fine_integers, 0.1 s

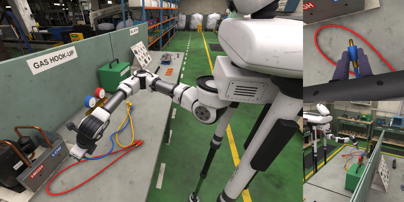R 750 195 109, 50 0 -87, 0 -100 0, 18. Base. Camera 346 481 637, 21 -81 -55, -97 -25 -2
74995,19486,10945,-30348,4,-8120,1756,0,0,0

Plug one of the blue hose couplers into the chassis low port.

79152,20083,8450,-30372,110,-8055,0,-17,-20,0
